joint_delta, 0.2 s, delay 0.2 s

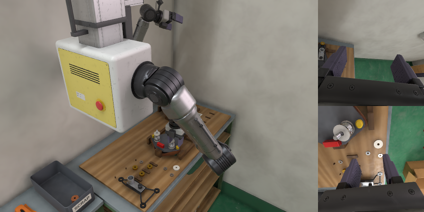R joints 20 31 -63 119 32 -99 61, 309 -106 173, 1 0 -100, 12 -99 0, 48. L joints 59 13 -17 109 34 -90 43, 624 128 690, 82 -42 -39, -20 -85 49, 94. Torso joints 634. Base. Camera -518 -653 972, 68 53 -51, 61 -79 -1

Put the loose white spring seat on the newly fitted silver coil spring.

R448534472429453623475500 L501500500500500500500500 B500500500
